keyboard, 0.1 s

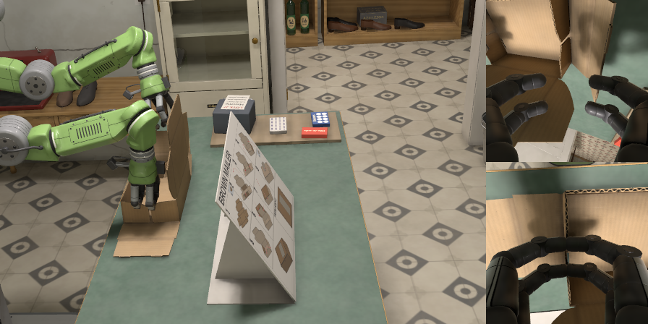R -305 893 1405, -7 99 7, 7 -7 100, 0, tips 19 -5 128, 18 5 128, -18 5 129, -18 -6 129. L -270 804 1676, 27 89 -38, 15 35 93, 46, tips 18 31 131, 18 -31 131, -18 -31 130, -18 31 130. Base. Camera 949, -3 49 87, 100 6 0

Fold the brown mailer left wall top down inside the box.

L> f1 w9 k3 e1 j2 x1
